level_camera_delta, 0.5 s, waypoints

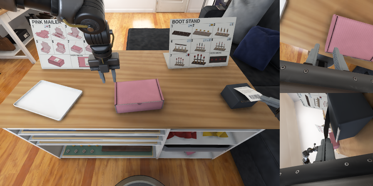R 565 474 361, -79 9 61, 7 100 -5, 0. L -136 403 415, -1 100 0, 99 1 12, 36. Base. Head 0 50. Camera 582, 0 77 64, 100 0 0

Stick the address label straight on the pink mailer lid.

R427459504500500499499 L499499499500499499500 B500500500
